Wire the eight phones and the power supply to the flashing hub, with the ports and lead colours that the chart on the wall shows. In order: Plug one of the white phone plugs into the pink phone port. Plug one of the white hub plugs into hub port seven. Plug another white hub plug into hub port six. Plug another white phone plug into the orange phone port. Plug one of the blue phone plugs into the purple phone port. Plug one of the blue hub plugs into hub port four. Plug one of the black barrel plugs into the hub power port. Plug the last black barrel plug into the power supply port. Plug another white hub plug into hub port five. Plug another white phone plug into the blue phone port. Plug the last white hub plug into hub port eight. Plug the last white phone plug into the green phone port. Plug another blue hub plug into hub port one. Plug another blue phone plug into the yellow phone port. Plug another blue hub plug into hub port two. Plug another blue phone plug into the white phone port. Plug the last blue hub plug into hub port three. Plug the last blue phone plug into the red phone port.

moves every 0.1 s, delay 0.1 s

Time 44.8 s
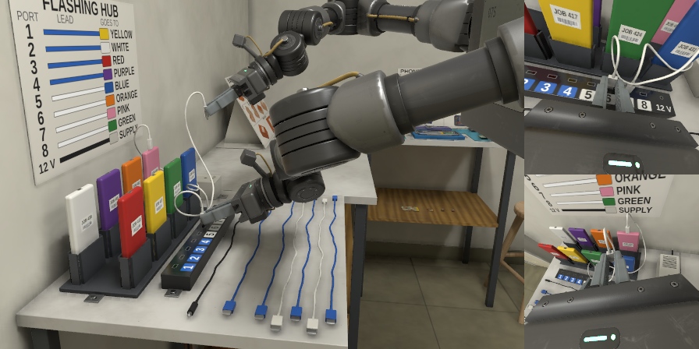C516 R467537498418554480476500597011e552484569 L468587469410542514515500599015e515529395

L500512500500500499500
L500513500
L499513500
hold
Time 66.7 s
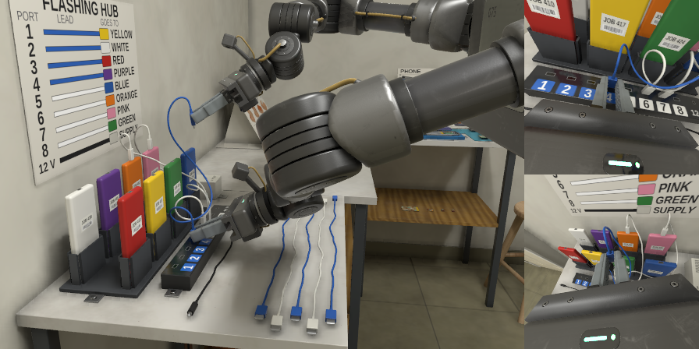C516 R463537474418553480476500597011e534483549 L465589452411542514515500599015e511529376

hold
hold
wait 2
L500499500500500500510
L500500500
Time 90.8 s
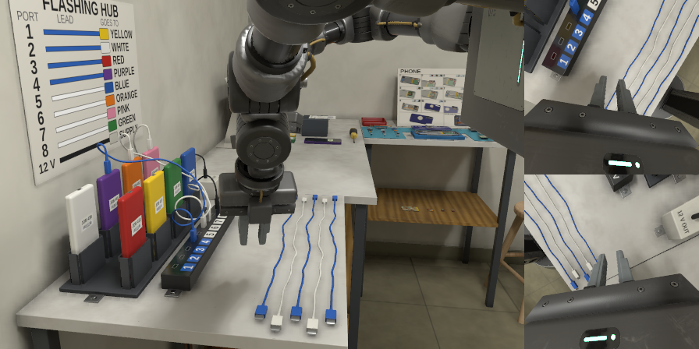C516 R504575529485596475409497541019e563487577 L494579422493591541599502513019e508481343

R519512498520493493500 L508508477479506500500e496487532
R519511499519493493500 L507507478479506500500
R520513499519493493500 L507508477479506500500e497491536
R520513499519493493500 L507507477479506500500e497500532
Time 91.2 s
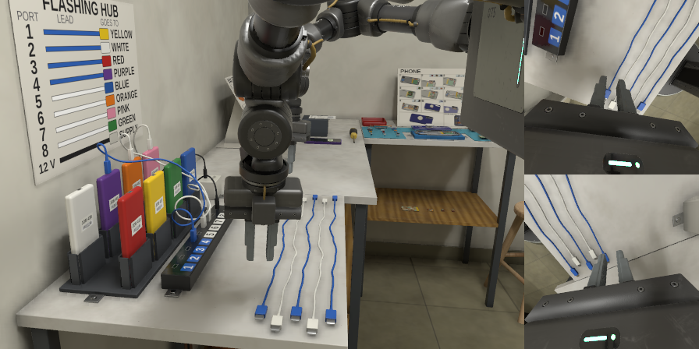C516 R511580528495600500405496531019e552484568 L497583413496599516600504504019e507477353

R519512499520493493500 L508507477479506500500e497504532
R519510498520493493500e463498457 L508506477479506500500e498504535
R517509498518494494500e466496455 L508506478479506500500
R515508499515495495500e472499459 L507505479480506500500
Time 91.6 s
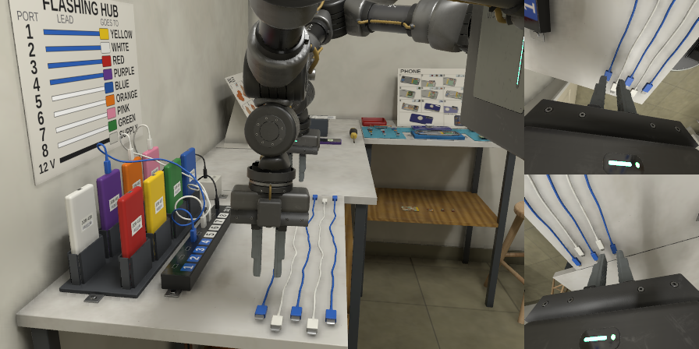C516 R519585528503597525402498521019e539484555 L500585405496599489600503495019e506477365

R511506499511496496500e480500469 L507505480481506500500
R508504500508497497500e486499477 L506503483484505500500
L505503488488504500500
L503502491492502500500
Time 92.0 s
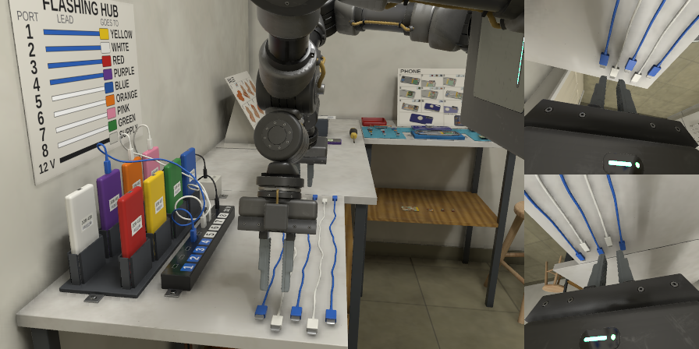C516 R523587528506591541401500515019e530484542 L503587397495594466599501487019e506478379

R500500499 L502501496496501500500
hold
L500500500
hold
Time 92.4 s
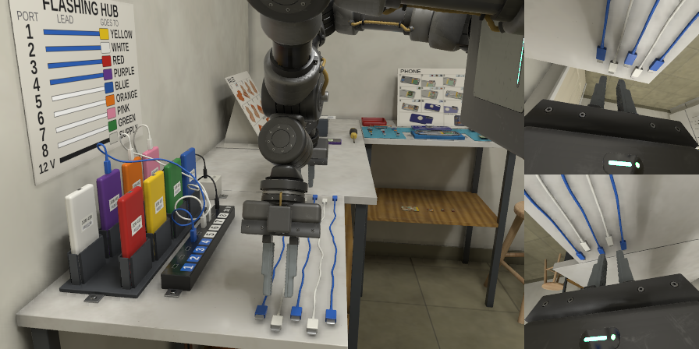C516 R524588528506591542401500515019e529484540 L503588395494591459599500485019e507480383

hold
R500503500 L500503500
R500507500 L500507500499500500500
R500513500 L500513499
R500517500 L500517499
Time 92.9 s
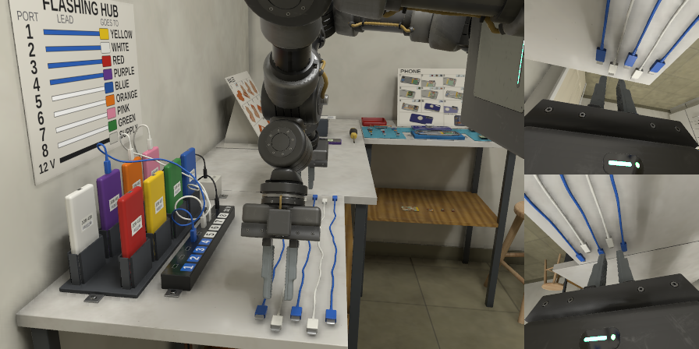C516 R524589528506591542401500515019e529485540 L503589395494591458599500485019e506481383

R501519500 L500519499
R500517499 L500517500
R500513500 L500513500
R500508500 L500508500
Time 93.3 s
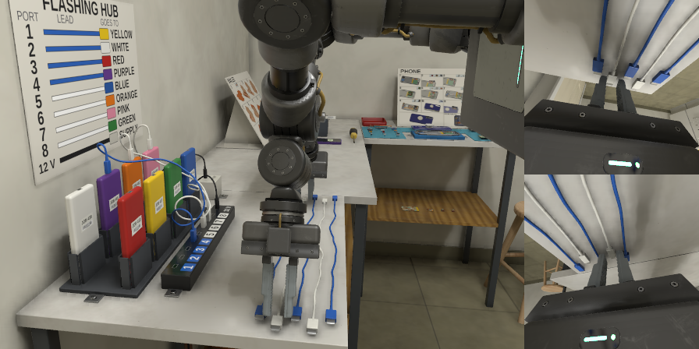C516 R524596528507591542401500515019e528490539 L503596395494591458599500485019e506487384

hold
hold
R500500500
R500500500500499500481 L500502500500500500481
